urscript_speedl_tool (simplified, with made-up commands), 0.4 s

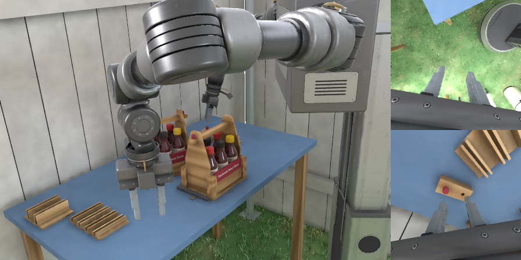R 25 645 1766, -24 97 -4, 13 -1 -99, 34. L -124 460 697, 0 100 0, 98 0 22, 42. Base. Camera 741, -2 37 93, 100 5 0

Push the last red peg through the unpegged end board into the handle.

right: speedl(in_tool([0.016, -0.041, 0.035, 0.06, -0.03, 0.26]), a=5)
right: rq_move(175)
left: speedl(in_tool([0.000, 0.000, 0.000, 0.00, 0.00, 0.00]), a=5)
left: rq_move(158)
set_base([0.000, 0.000, 0.000])
